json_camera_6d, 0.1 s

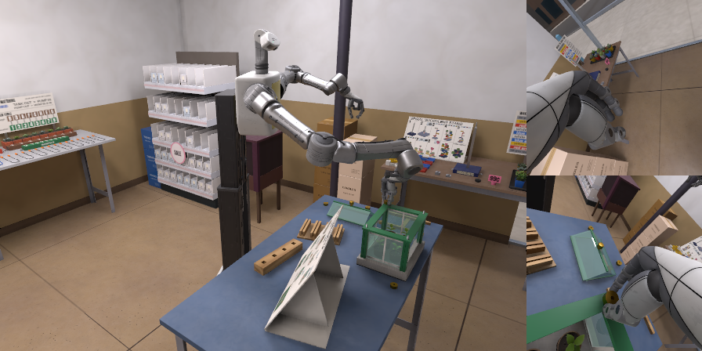R 528 107 1505, 1 93 36, -14 -35 93, 9, tips 16 32 134, 17 67 135, 7 47 77, -11 44 69. L 553 -358 2130, 2 93 37, -100 1 3, 18, tips 16 -34 134, 26 -68 135, 7 -68 135, -11 -44 71. Base. Camera 851, -2 -93 -37
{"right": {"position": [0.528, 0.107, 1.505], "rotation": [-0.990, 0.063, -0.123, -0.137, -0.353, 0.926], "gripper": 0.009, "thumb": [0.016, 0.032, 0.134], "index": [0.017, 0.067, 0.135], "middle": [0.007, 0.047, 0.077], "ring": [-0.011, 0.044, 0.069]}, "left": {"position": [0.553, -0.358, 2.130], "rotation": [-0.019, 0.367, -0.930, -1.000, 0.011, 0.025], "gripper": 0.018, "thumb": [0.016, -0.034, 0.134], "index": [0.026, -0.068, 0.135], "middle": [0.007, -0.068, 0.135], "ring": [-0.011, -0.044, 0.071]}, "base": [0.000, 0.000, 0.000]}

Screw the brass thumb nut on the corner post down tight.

{"right": {"position": [0.527, 0.108, 1.504], "rotation": [-0.958, -0.087, 0.275, 0.288, -0.356, 0.889], "gripper": 0.000, "thumb": [0.017, 0.052, 0.127], "index": [0.020, 0.048, 0.128], "middle": [0.007, 0.047, 0.074], "ring": [-0.011, 0.044, 0.066]}, "left": {"position": [0.552, -0.359, 2.129], "rotation": [-0.019, 0.369, -0.929, -1.000, 0.013, 0.025], "gripper": 0.018, "thumb": [0.016, -0.034, 0.134], "index": [0.026, -0.068, 0.135], "middle": [0.007, -0.068, 0.135], "ring": [-0.011, -0.044, 0.072]}, "base": [0.000, 0.000, 0.000]}
